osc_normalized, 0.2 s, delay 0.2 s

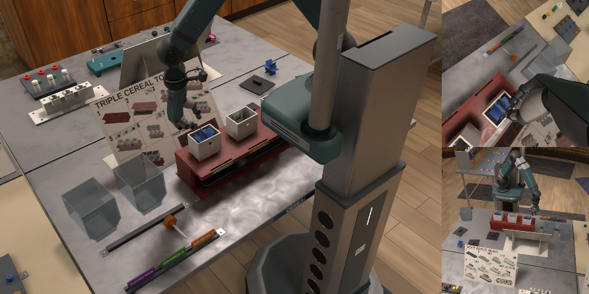R 286 325 1050, 3 -62 -79, -8 78 -62, 13, tips 15 33 125, 22 61 126, 4 61 126. Base. Camera -570 828 1811, 62 -43 -66, -60 -80 -4

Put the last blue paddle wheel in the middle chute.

[0.000, 0.000, 0.000, 0.000, 0.000, 0.000, 0.74, 0.000, 0.000, 0.000, 0.000, 0.000, 0.000, 0.000, 0.000, 0.000, 0.000, 0.000, 0.000]
